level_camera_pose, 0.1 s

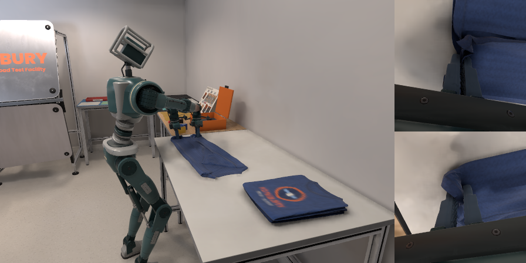R -1 565 1810, 3 100 -7, 38 -8 -92, 11. L -147 558 1749, 11 99 10, 29 6 -95, 4. Base. Camera 581, 0 28 96, 100 1 0
R500641703503600493538492408011 L463639687511599510529506405004 B500500500

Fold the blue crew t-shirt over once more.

R500642702503600493537492408010 L463640687511599510529506405000
